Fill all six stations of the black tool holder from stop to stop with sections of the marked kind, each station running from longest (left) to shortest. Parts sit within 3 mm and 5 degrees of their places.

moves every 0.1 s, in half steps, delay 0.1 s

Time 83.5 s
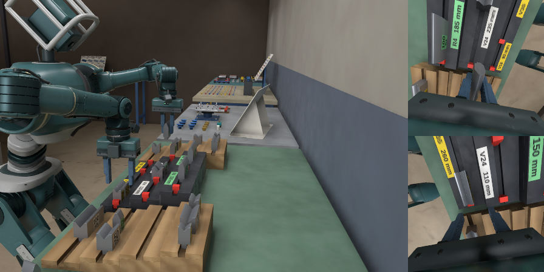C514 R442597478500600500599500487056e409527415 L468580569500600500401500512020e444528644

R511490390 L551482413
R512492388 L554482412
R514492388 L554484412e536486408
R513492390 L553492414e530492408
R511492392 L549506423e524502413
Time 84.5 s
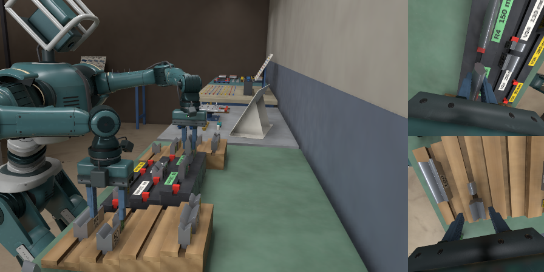C514 R447596425500600500599500487056e376537404 L489586534500600499401500512020e460528605

L500512502
R500506500
hold
hold
hold
R500506502 L500502502
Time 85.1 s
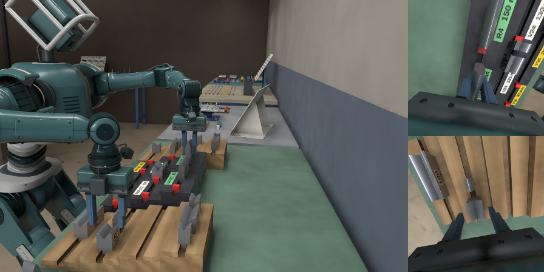C514 R447599424500600500599500487056e375538404 L489589534501600499401501512020e461531605

R500512502 L499510504
R500522500 L499516506
R500528500 L499516504
R500530500 L498516501
R500528500 L498516500
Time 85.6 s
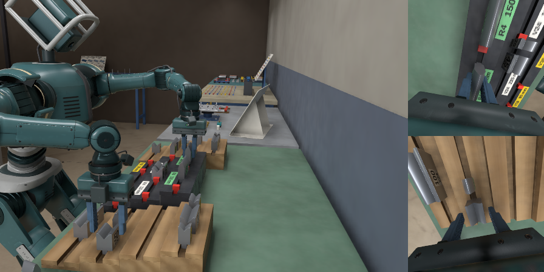C514 R447604424500600500599500487056e376539404 L489594535501600499401501512020e461533606

R500524500 L500514500
R500518500 L500510500
R500512500 L500508502
R500506500499500498470 L499504504
L501502504
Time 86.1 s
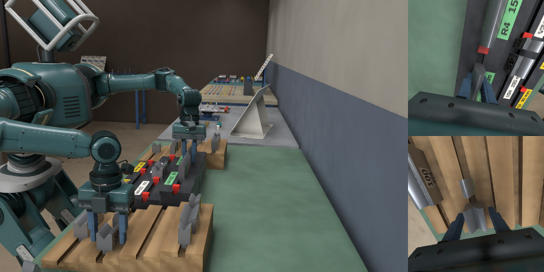C514 R447609424501600499599499487053e377539404 L489597536501600499401501512020e461534606

R500500500500500500500 L501502504
R500500500
hold
hold
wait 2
R500492500 L500504502502498500514
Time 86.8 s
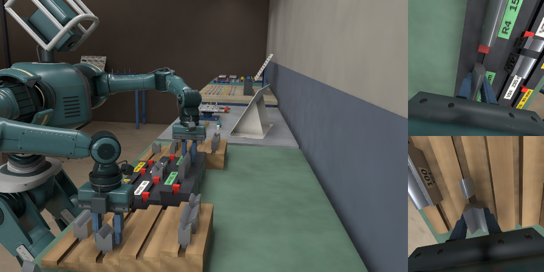C514 R447609424501600499599499487036e377539404 L489597536501600499401501512020e461535606

R500482500 L500502502502498500510
R500464500 L500500502500500500500
R500448502 L500496502
R503430507 L500496502
R503426513 L498490500
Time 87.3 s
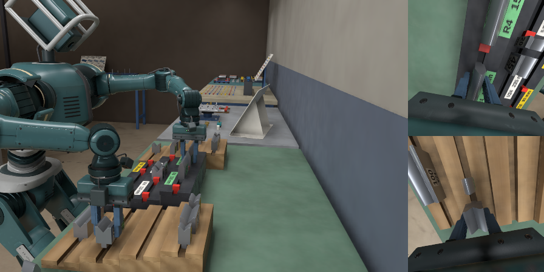C514 R447601424501600499599499487036e375538404 L489597536501600500401501511030e461534606

R505432530e512480503 L498472500
R509448547e524474504 L500450502
R514462565 L500426508
R513478575 L496418518500500500516
R514490581 L491430547
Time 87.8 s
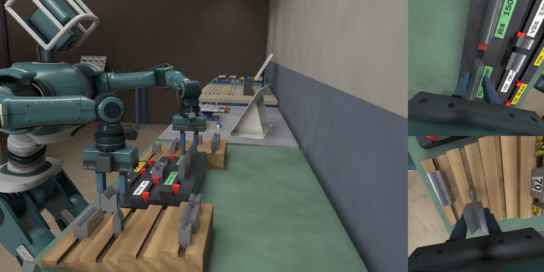C514 R449588435501600499599499487036e383533405 L489585537501600500401501511030e460527608

R514498579 L485458574
R514502579 L482486596
R514506581 L480506604
R514508581e562476525 L479520608
R514508579e563476529 L480528604500500502500
